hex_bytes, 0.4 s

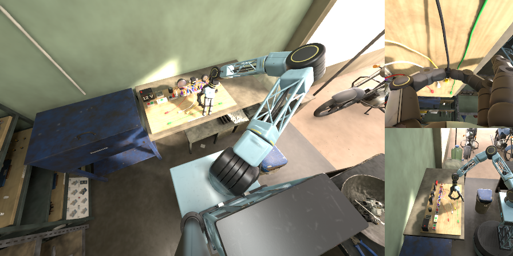R 67 799 698, -39 89 -22, 47 -1 -88, 6, tips 0 -18 156, 30 100 175, 0 11 160, -30 99 175. Camera 852, 0 86 51, 100 0 0

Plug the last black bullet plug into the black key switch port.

7E38047B8800800801FF880082C7E78008067F08007B37B38007E780C
